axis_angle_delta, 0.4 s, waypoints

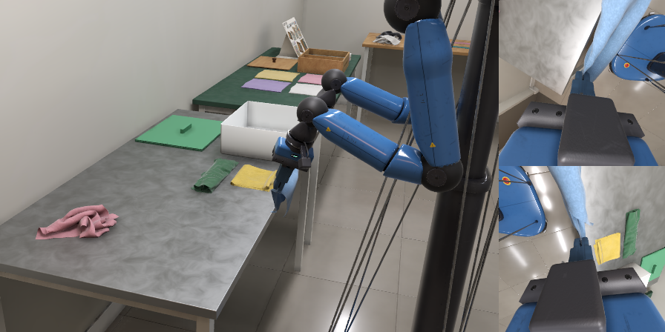R 341 -136 1033, 33 9 -94, 94 -1 34, 2. L 342 166 1033, 33 -9 -94, -91 -28 -30, 2. Base. Camera 64 1422 1612, 26 -89 -38, -96 -29 4

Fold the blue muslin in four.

right position: 0.4 -0.1 -0.2; rotation: 0.18 0.98 -0.04 0.3; gripper: 0.6
left position: 0.4 -0.1 -0.1; rotation: 0.43 0.91 0.01 0.3; gripper: 0.0
base: -0.1 -0.1 -0.1
